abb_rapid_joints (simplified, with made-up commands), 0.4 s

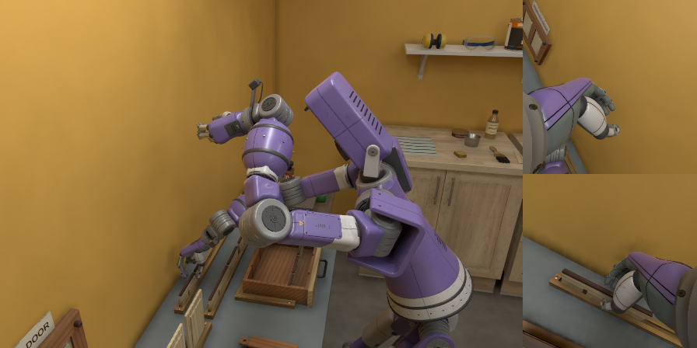R joints 90 10 -78 66 37 -59 66, 644 44 65, 0 17 -98, 100 0 0, 28, tips 15 25 124, 24 68 125, 6 68 126, -10 40 66. L joints 131 36 -52 110 -122 96 -27, 533 72 623, 67 -71 -21, -63 -69 35, 28, tips 15 -25 125, 24 -68 125, 7 -68 125, -10 -40 66. Torso joints 444. Base. Camera 120 1158 1005, 22 -88 -42, -97 -23 -1
T_ROB_R: MoveAbsJ [89.9,10.1,-77.8,65.5,36.9,-58.9,65.5], v10, fine, tool0;
T_ROB_R: g_MoveTo 27.7;
T_ROB_R: Set_thumb [15.2,25.2,123.9];
T_ROB_R: Set_index [23.9,67.9,125.1];
T_ROB_R: Set_middle [6.3,68.0,125.5];
T_ROB_R: Set_ring [-9.5,39.9,65.7];
T_ROB_L: MoveAbsJ [131.2,36.4,-52.3,110.4,-121.9,96.2,-27.4], v10, fine, tool0;
T_ROB_L: g_MoveTo 28.2;
T_ROB_L: Set_thumb [15.2,-24.9,124.5];
T_ROB_L: Set_index [23.6,-68.3,125.2];
T_ROB_L: Set_middle [6.5,-68.0,125.3];
T_ROB_L: Set_ring [-10.2,-40.5,66.2];
Set_torso [443.6];
Set_base [0.0,0.0,0.0];

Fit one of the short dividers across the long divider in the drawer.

T_ROB_R: MoveAbsJ [87.8,9.0,-78.2,62.5,35.1,-55.9,65.5], v80, fine, tool0;
T_ROB_R: g_MoveTo 27.9;
T_ROB_R: Set_thumb [15.4,24.5,124.7];
T_ROB_R: Set_middle [5.6,67.5,124.8];
T_ROB_R: Set_ring [-9.5,39.9,65.8];
T_ROB_L: Set_thumb [15.1,-24.8,124.5];
T_ROB_L: Set_index [23.8,-68.6,124.7];
T_ROB_L: Set_middle [6.5,-68.0,125.4];
T_ROB_L: Set_ring [-10.2,-40.5,65.5];
